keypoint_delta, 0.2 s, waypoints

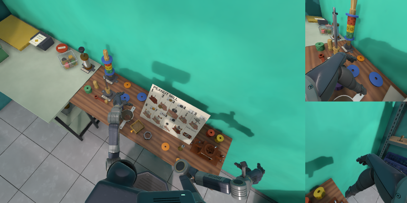R 612 982 100, 20 81 55, 98 -19 -8, 96, tips 15 -12 123, 21 106 124, 4 106 125, -13 107 122, -28 104 102. L -81 1140 552, 58 68 46, 62 0 -78, 96, tips 15 9 124, 24 -101 126, 6 -103 126, -10 -41 66, -22 -39 59. Base. Camera 1245, 8 90 43, 100 -9 0

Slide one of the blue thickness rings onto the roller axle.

R500500500499500500499500500 L543518522500501502498501501t500500501i501498500m500500500r500500499l501500500 B500500500
